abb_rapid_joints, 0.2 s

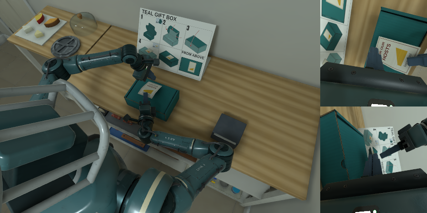R joints 58 27 -100 117 -34 -67 10, 464 40 995, 88 46 -9, 11 -1 99, 0. L joints 84 26 -84 86 79 -73 -30, 560 44 1016, 27 -26 -93, -96 -2 -27, 0. Torso joints 443. Base. Camera 55 -288 1778, 42 27 -87, 41 -91 -8
T_ROB_R: MoveAbsJ [58.5,26.9,-100.4,117.0,-34.2,-67.2,9.5], vmax, fine, tool0;
T_ROB_R: g_MoveTo 0.2;
T_ROB_L: MoveAbsJ [84.3,26.0,-83.5,86.2,78.6,-72.5,-30.4], vmax, fine, tool0;
T_ROB_L: g_MoveTo 0.0;
Set_torso [443.0];
Set_base [0.0,0.0,0.0];

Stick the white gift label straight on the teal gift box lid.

T_ROB_R: MoveAbsJ [55.8,25.5,-100.8,113.2,-37.1,-67.5,11.3], vmax, fine, tool0;
T_ROB_L: MoveAbsJ [82.1,24.8,-84.3,83.7,77.0,-70.4,-31.6], vmax, fine, tool0;
Set_base [0.0,-0.2,0.0];
